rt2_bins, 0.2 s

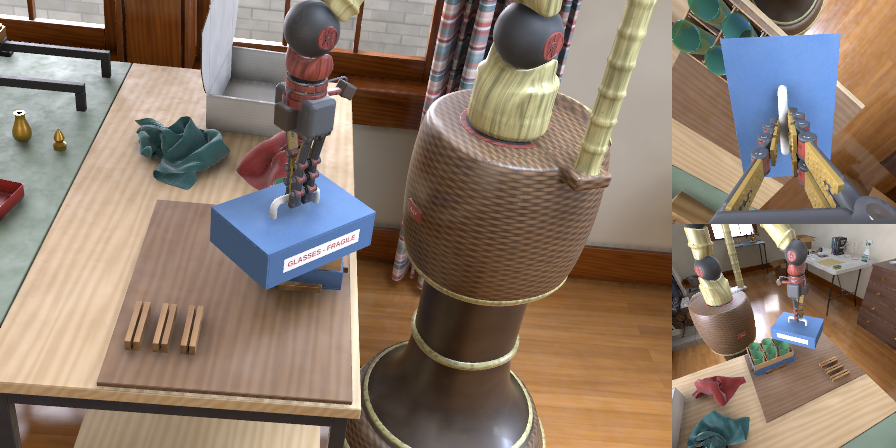R 524 160 1007, 1 1 -100, -35 94 1, 11. Camera 928 1211 1729, -34 -75 -57, -93 35 11

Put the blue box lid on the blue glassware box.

0 119 110 130 127 129 157 240
